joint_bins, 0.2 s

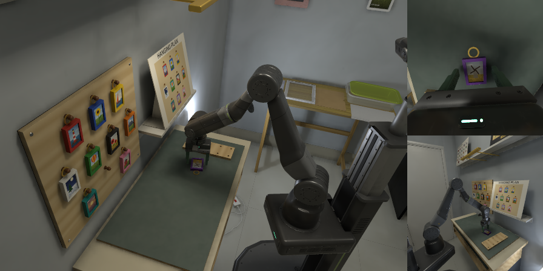R joints 27 41 88 0 51 -110, 468 -286 48, 0 0 -100, 99 -14 0, 77. Torso joints 419. Base. Camera 574 741 953, -10 -80 -59, -100 8 6

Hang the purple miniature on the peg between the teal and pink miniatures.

128 133 130 128 121 128 178 128 128 128 128
